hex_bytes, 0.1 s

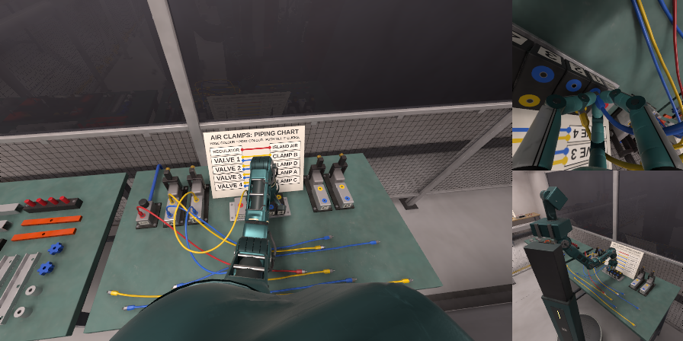R -15 732 412, -41 91 -9, -88 -42 -21, 5, tips 0 -11 150, 11 6 151, -7 4 150. Base. Head -34 51. Camera 809, 0 78 63, 100 0 0

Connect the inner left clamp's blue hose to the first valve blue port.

800800800800800800C3D800800800800800800800800800800800800800800
